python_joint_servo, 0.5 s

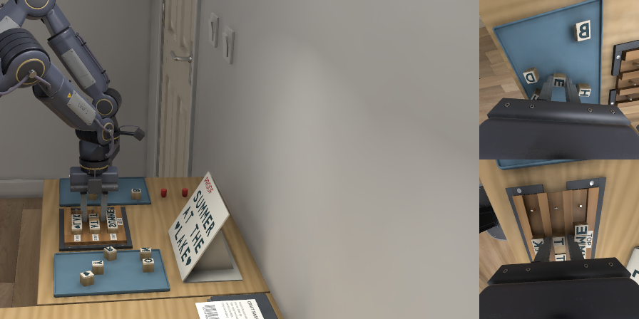R joints -33 65 7 83 -30 49 -40, 437 112 32, 0 0 -100, 99 17 0, 33. L joints 14 37 -5 104 -28 36 -3, 441 328 30, 0 0 -100, -13 -99 0, 23. Torso joints 498. Base. Camera 644 -1494 796, 8 93 -35, 100 -6 8
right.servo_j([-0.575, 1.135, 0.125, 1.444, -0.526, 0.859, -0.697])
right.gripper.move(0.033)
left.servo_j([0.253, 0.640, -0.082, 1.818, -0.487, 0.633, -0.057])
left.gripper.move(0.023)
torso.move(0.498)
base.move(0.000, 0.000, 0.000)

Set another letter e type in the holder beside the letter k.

right.servo_j([-0.539, 1.009, 0.057, 1.507, -0.447, 0.876, -0.511])
left.servo_j([0.153, 0.540, 0.004, 1.929, -0.565, 0.694, -0.209])
left.gripper.move(0.000)
